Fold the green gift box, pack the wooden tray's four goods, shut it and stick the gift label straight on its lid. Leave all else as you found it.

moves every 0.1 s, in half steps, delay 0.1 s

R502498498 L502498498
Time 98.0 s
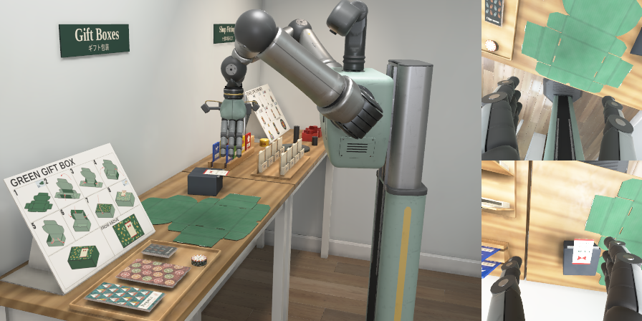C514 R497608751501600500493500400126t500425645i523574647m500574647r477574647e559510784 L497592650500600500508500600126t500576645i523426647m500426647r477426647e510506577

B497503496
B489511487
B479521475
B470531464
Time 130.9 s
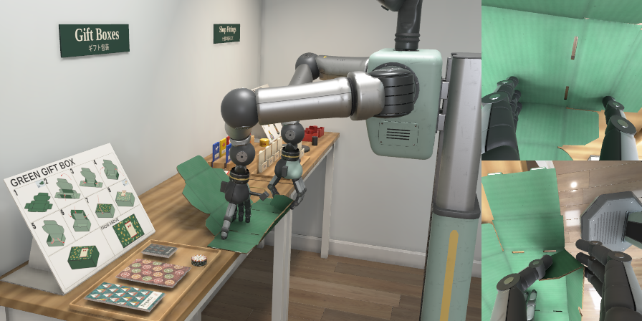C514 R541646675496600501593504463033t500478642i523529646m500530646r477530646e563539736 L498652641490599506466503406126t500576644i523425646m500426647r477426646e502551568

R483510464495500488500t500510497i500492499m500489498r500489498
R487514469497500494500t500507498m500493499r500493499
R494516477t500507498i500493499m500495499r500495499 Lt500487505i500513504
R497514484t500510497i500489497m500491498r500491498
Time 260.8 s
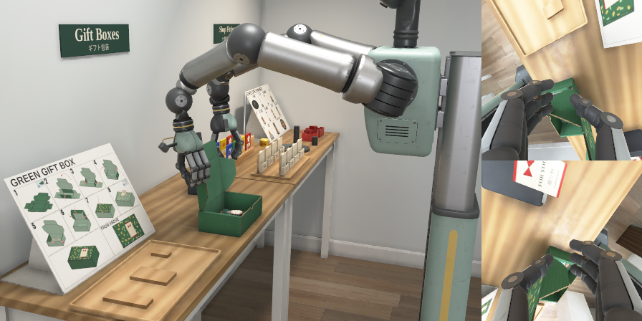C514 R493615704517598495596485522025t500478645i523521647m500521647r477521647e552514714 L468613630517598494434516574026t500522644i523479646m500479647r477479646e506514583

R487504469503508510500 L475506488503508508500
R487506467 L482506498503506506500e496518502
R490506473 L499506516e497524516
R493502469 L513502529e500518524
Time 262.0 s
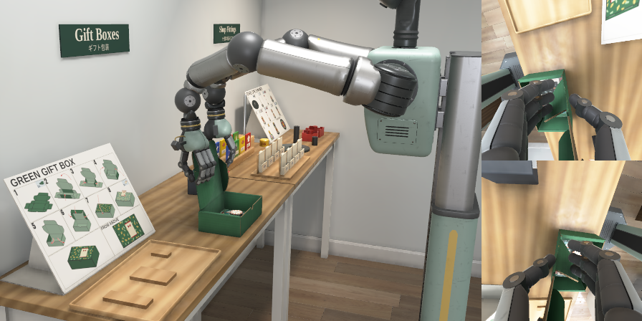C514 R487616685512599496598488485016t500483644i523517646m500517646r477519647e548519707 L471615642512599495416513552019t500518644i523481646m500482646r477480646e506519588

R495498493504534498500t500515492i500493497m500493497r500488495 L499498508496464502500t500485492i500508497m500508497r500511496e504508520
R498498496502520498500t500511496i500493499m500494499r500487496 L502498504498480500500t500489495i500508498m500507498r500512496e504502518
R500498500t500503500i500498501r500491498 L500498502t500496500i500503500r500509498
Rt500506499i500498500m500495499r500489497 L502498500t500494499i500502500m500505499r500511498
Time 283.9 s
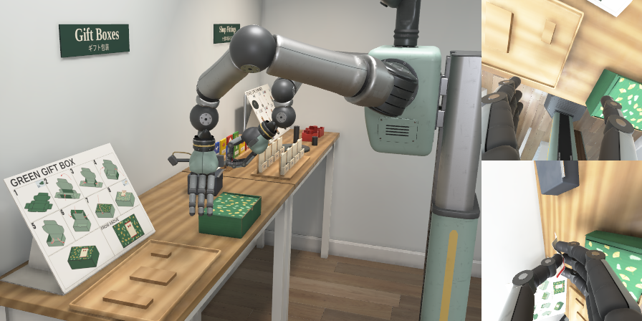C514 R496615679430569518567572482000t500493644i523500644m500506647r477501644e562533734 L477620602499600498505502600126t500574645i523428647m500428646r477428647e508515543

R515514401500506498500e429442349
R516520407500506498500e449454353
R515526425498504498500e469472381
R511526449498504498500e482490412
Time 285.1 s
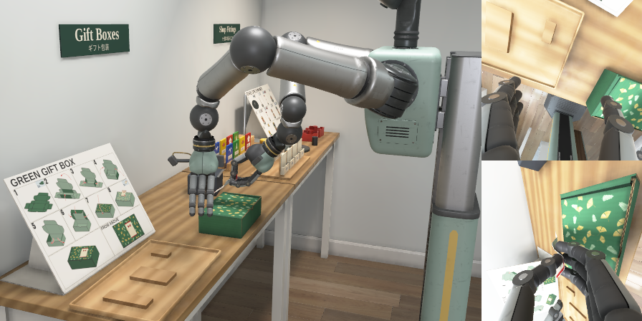C514 R499622653433571522567571478000t500493644i523500644m500506647r477501644e544520691 L477620602499600498505502600126t500574645i523428647m500428646r477428647e508515543

R514538499 L513508553
R514532499 L513508555
R512524499 L515510552
R512520497 L516512548
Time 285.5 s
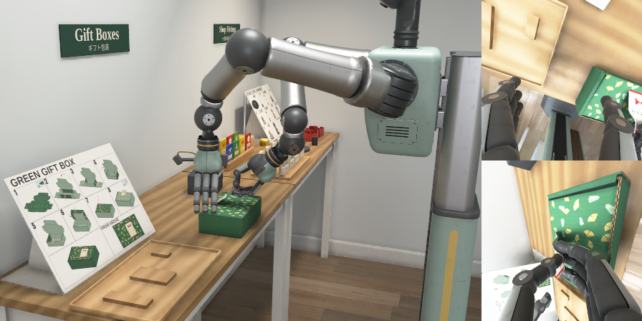C514 R502630653433571522567571478000t500493644i523500644m500506647r477501644e543524687 L480622614499600498505502600126t500574645i523428647m500428646r477428647e506516552

R510516497 L516516548
R508514499 L516520546
R506510501 L516526542
R506504501 L517528538
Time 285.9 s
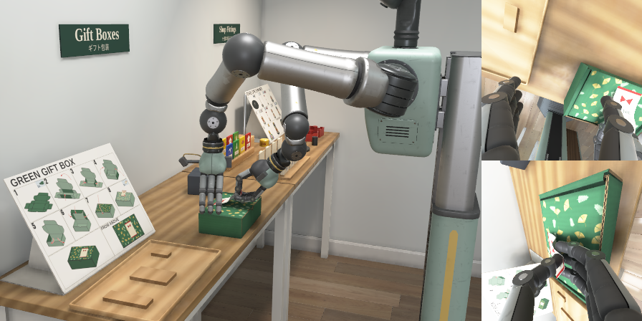C514 R503634652433571522567571478000t500493644i523500644m500506647r477501644e542528685 L483627624500600498505502600126t500574645i523428647m500428646r477428647e504519561

L512516521
R504500498 L507504507
Rm500486493 L504498500
hold
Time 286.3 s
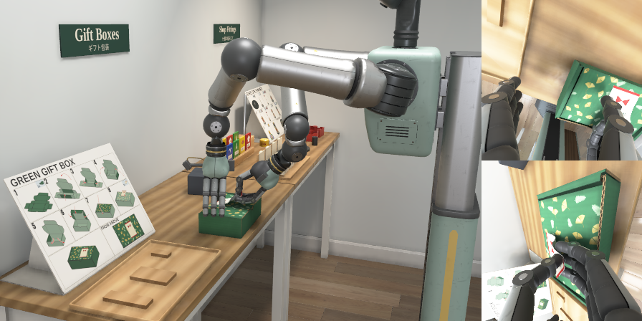C514 R503635652433571522567571478000t500493644i523500644m500506647r477501644e542529685 L485630628500600498505502600126t500574645i523428647m500428646r477428647e503522565

hold
hold
R504498504 L502498502
L502498502
hold
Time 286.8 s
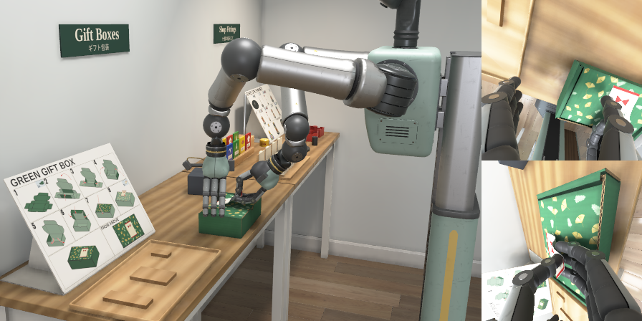C514 R504635652433571522567571478000t500493644i523500644m500506647r477501644e542529685 L485630628500600499505501600126t500574645i523428647m500428646r477428647e503522565

hold
L512506523
L520514548
L523516558
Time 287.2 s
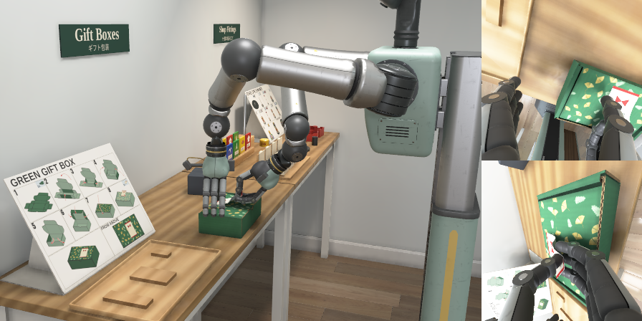C514 R504634652433571522567571478000t500493644i523500644m500506647r477501644e542529685 L485631629500600499505501600126t500574645i523428647m500428646r477428647e503522567

L521516554
L515518531
L505518509
L502522498
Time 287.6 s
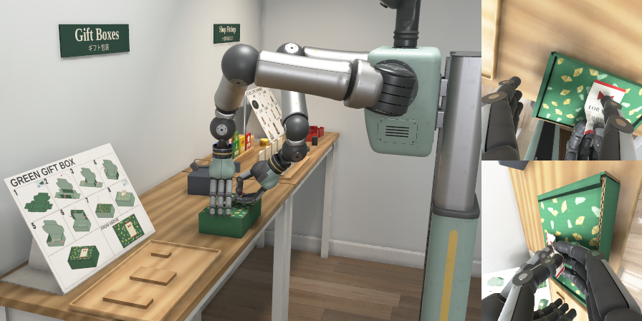C514 R504635653433571522567571478000t500493644i523500644m500506647r477501644e542529685 L489635640500600498505502600126t500574645i523428647m500428646r477428647e503526577

Rt500504499m500489495 L502526498e501512516
R502498500t500501500m500496499 L502524498t500499500e501510516
Rt500500499m500501500 Lt500498500e500516518
Ri500501500r500501500
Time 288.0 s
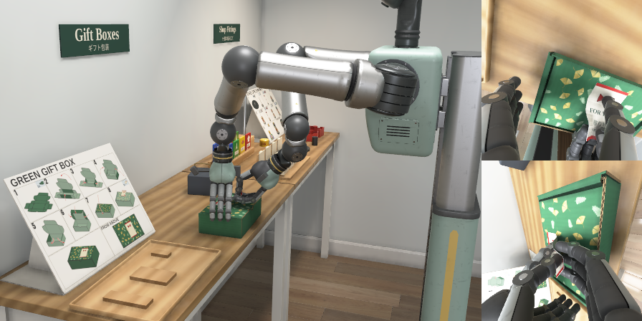C514 R504634653433571522567571478000t500492645i523500644m500506648r477501644e542529685 L489637640499600502505498600126t500576644i523428647m500428646r477428647e502527576

Rt500499499i500502500m500501499r500502500 L502516500490500501500t500496501
Rm500501499
Rt500496500i500504500m500503499r500504500 Lt500495502
Rt500493501i500510501m500509499r500508501
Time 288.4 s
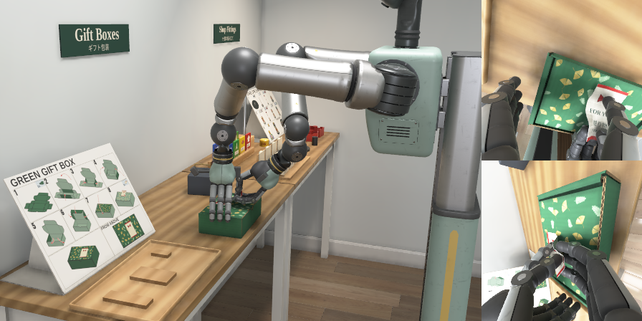C514 R503634653433571522567571478000t500492644i523501644m500508648r477502644e542529686 L489638640499600503506497600126t500576643i523428647m500428646r477428647e502528574

Rt500493501i500511502m500509499r500510502 Lt500495502
Ri500510502m500508498r500509502 Lt500494503
hold
Lt500494503
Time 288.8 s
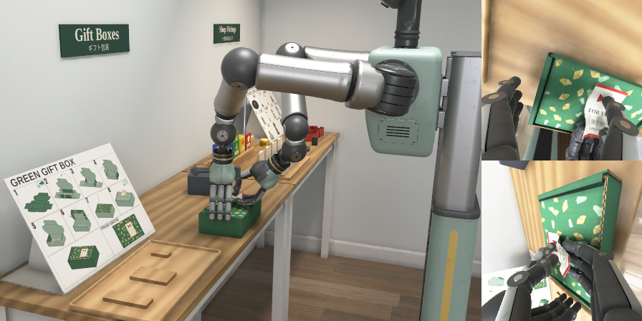C514 R503634653433571522567571478013t500485645i523511646m500516647r477511646e542529686 L489638640499600503506497600126t500575644i523428647m500428646r477428647e502528574

Rt500499500 Lt500494503
R506496501i500501500m500500499r500501500 Lt500493503
R506494501m500499499
R506494501m500498499
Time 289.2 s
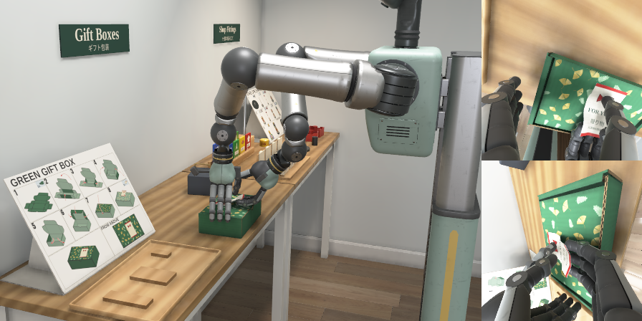C514 R503634653433571522567571478016t500484645i523514646m500518646r477514646e542529686 L489638640499600504506497600126t500575644i523428647m500428646r477428647e502528574

R506494501m500498499
R506494501m500498499 Lt500493503
Rm500498499
R506496499
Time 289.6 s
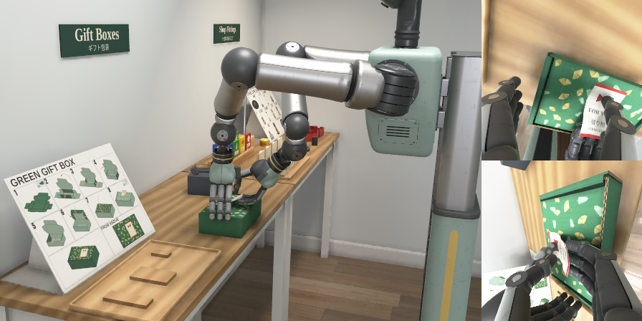C514 R503633653433571522567571478015t500484645i523515646m500517646r477514646e542528686 L489638640499600504506496600126t500575645i523428647m500428646r477428647e502528574

R508496499m500498499 Lt500493503
R512496497m500498500
R516496497
R518498498m500500501 Lt500493502
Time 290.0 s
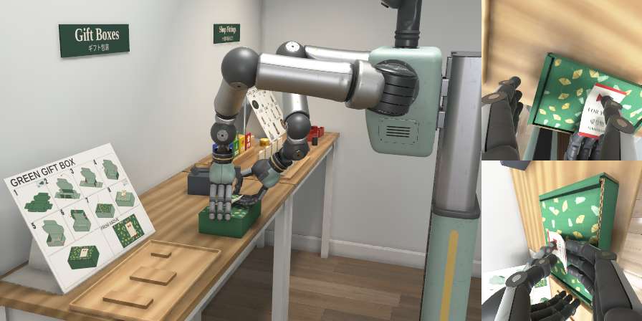C514 R505633652433571522567571478013t500484645i523515646m500515646r477514646e542528685 L489637640499600504506496600126t500574645i523428647m500428646r477428647e502528574

R523498494
R529496493 Lt500492502
R531496493e501488468
R520498496e501488468
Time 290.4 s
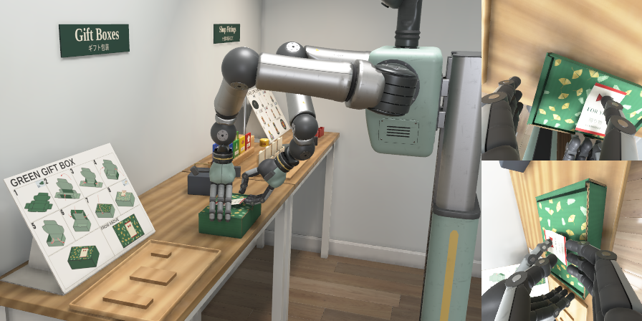C514 R510632651433571522567571478013t500484645i523515646m500515647r477514646e542528682 L489638640499600504506497600126t500574645i523428647m500428646r477428647e502528574

L504516496
Lt500492503
hold
hold
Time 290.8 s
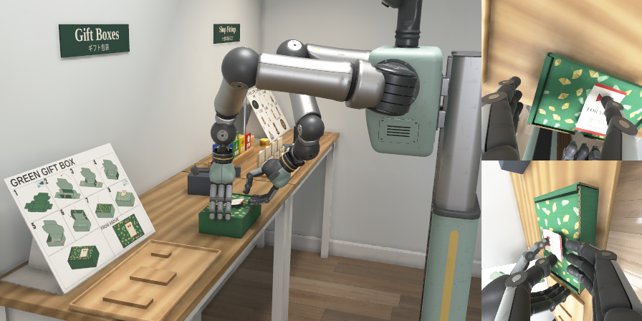C514 R512632650433571522567571478013t500484645i523515646m500515647r477514646e542526678 L489638640498600503505497600126t500574644i523428647m500428646r477428647e502528575

hold
R513478539493498487500t500496500i500504500m500504500r500504500 L494496497
R521458578484498474500t500492500i500508500m500507500r500508500e534422654 L486478501
R524450594480496472500t500489500i500510500m500510500r500511500e562418684 L485490507t500493503
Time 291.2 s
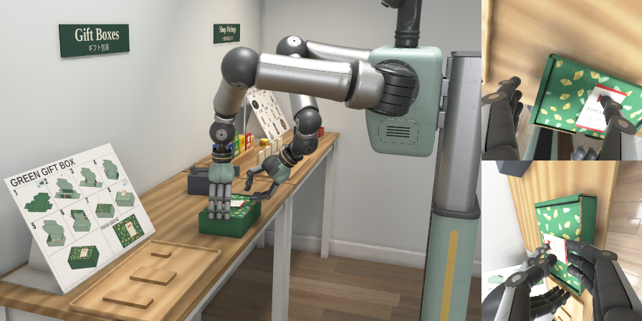C514 R513629655438576519572565476016t500482645i523516646m500517647r477516646e543524685 L488637639499600502505498600125t500571646i523428647m500428646r477428647e502527575

R526450595480496472500t500488500i500512500m500511500r500512500e587436691 L495514506t500500501
R524450593479496470500t500490500i500510500m500510500r500510500e610456685 L500518498t500505499
R520452592479496468500 Lt500506498
R515454596479496468500i500503500 L504504498t500505498
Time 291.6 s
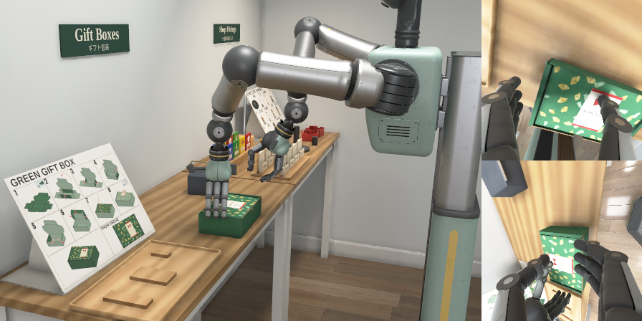C514 R519619675455589506584544470040t500470645i523529646m500528647r477529646e560509724 L486636640499600501505499600124t500570647i523428647m500428646r477428647e503527577

R513456598481496468500 L508486499t500505498
R513462583482496474500 L520480496t500504498
R513468561486496481500 L535488489t500502499
R511480535493498487500 L535508485t500499500
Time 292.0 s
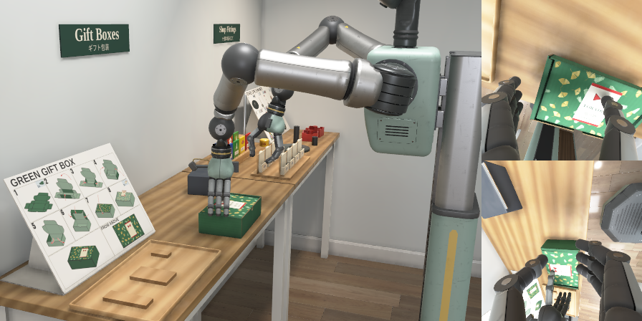C514 R522611694475596491592521468045t500468645i523530646m500531647r477531646e585507747 L489634640499600498505502600126t500575645i523428647m500428646r477428647e503525577

R505492510 L525526488
L511526491
L505510494500500498500
L512496495
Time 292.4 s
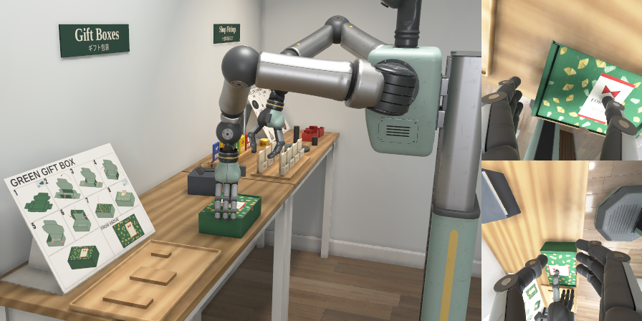C514 R523609697478597489593517468045t500468645i523530646m500531647r477531646e589507750 L493637638498600500505500600126t500576644i523428647m500428646r477428647e502527575

L523480492t500496502
L521490492
L515514493t500499501
L508522497
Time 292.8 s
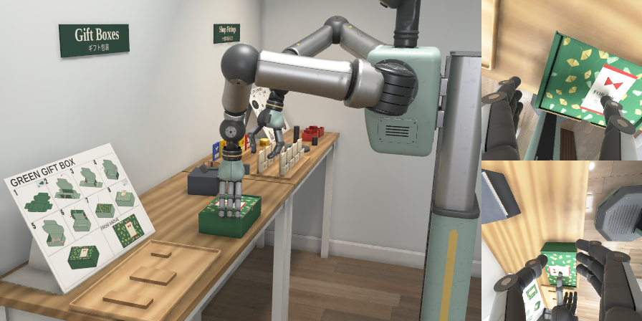C514 R522609697478597489593517468045t500468645i523530646m500531647r477531646e589507749 L496636637499600499505501600126t500573645i523428647m500428646r477428647e502526574

hold
L512496495t500499500
L521480494
L521490494
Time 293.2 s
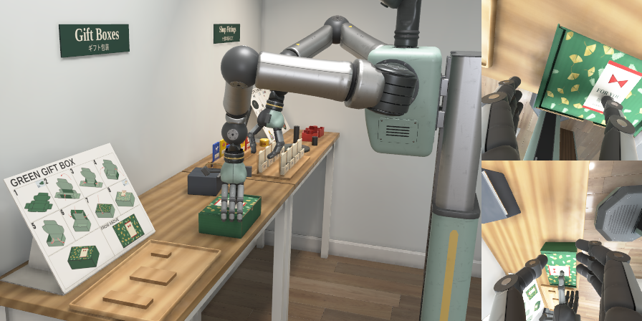C514 R522609697479597489593517468045t500468645i523530646m500531647r477531646e589507749 L498636637499600500505500600126t500574645i523428647m500428646r477428647e502527573

L514516495
L509522495
hold
L510496495
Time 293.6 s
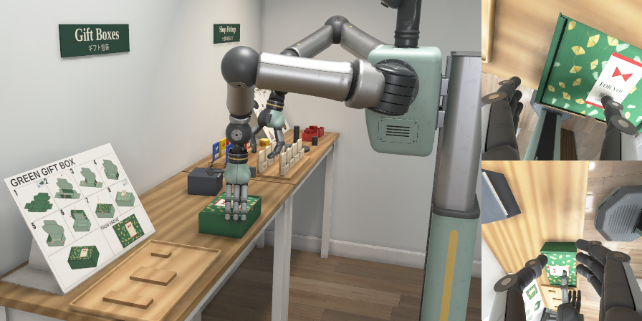C514 R523609697478597489593517468045t500468645i523530646m500531647r477531646e589507749 L500637636499600500505500600126t500575644i523428647m500428646r477428647e502527572

L519480494e503482506
L519490494
L514514495
L509520495
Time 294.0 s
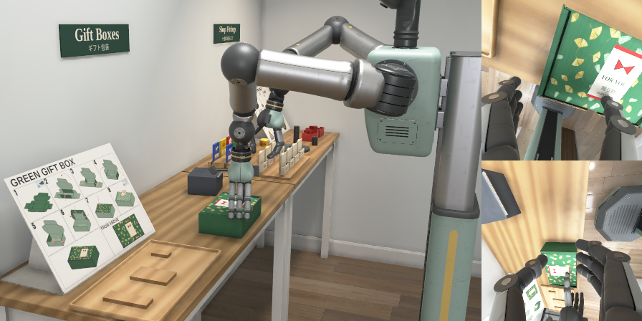C514 R522609697478597489593517468045t500468645i523530646m500531647r477531646e589507749 L503636635499600499505502600126t500574645i523428647m500428646r477428647e502525572

hold
L502492498
L502470498
L495438491500488498500
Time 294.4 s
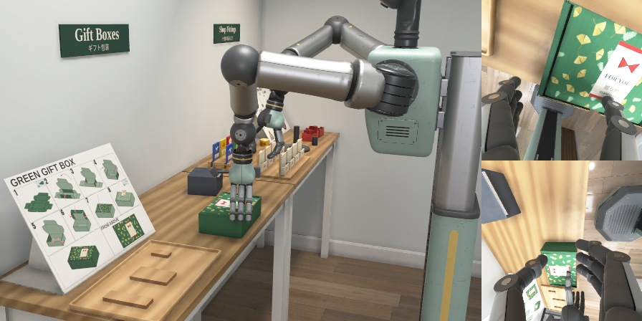C514 R522609697479597489593517468045t500468645i523530646m500531647r477531646e589507749 L504636635499600499505501600126t500574645i523428647m500428646r477428647e502526571

L488412479504470496500
L478408458506462497500
L463420440506462497500
L452438429506462497500
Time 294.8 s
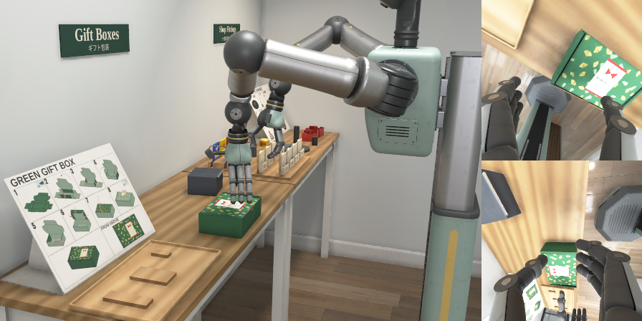C514 R523609697478597489593517468045t500468645i523530646m500531647r477531646e589507749 L499618629501600503483498599126t500574645i523428647m500428646r477428647e504518561

L449450423506462497500e522484416
L456462432504468496500
L467474447504476496500
L481488468502484498500
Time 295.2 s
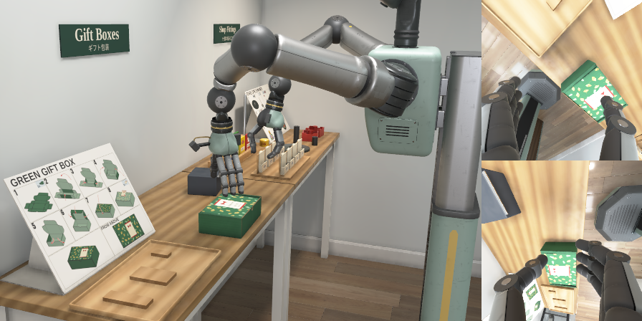C514 R522609697478597489593517468045t500468645i523530646m500531647r477531646e589507749 L489609614503600507459494591126t500574645i523428647m500428646r477428647e509514542

L493494489
L500498498
hold
hold
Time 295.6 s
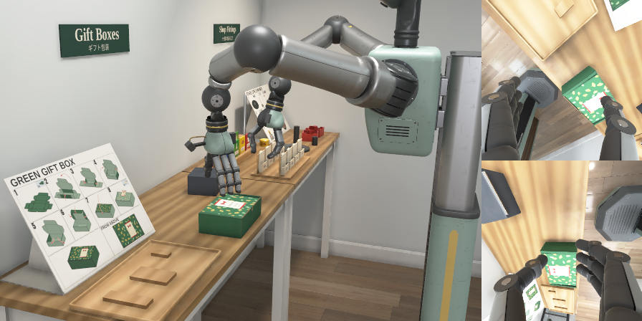C514 R522609697479597489593517468045t500468645i523530646m500531647r477531646e589507749 L487607611503600508454494589126t500574645i523428647m500428646r477428647e510514538

hold
hold
R500498496
hold
L502500498
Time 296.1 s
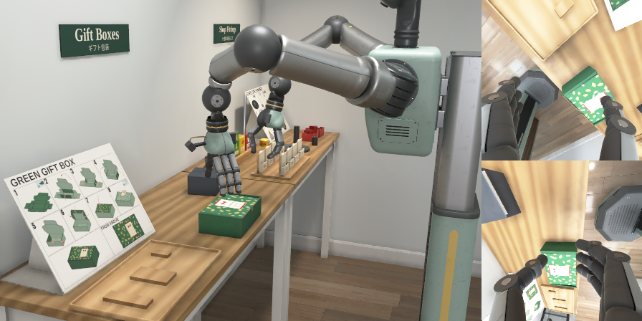C514 R522609697478597489593517468045t500468645i523530646m500531647r477531646e589507749 L487608611503600508454494589126t500574645i523428647m500428646r477428647e510514538

hold
hold
hold
hold
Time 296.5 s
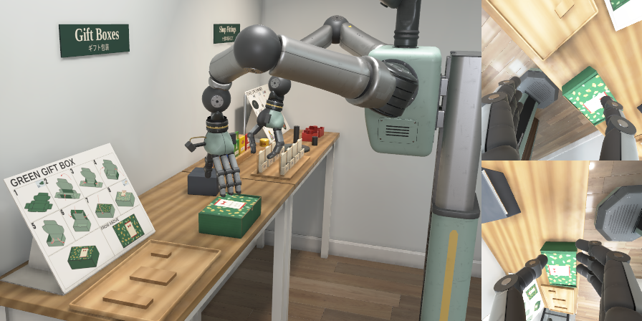C514 R522609697479597489593517468045t500468645i523530646m500531647r477531646e589507749 L487608611503600508454494589126t500574645i523428647m500428646r477428647e510514538

hold
hold
hold
hold
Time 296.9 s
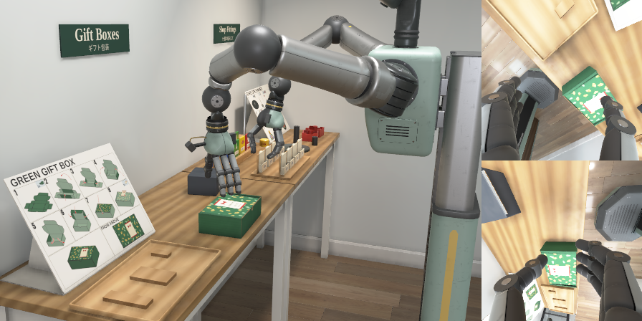C514 R522609697479597489593517468045t500468645i523530646m500531647r477531646e589507749 L487608611503600508454494589126t500574645i523428647m500428646r477428647e510514538

done
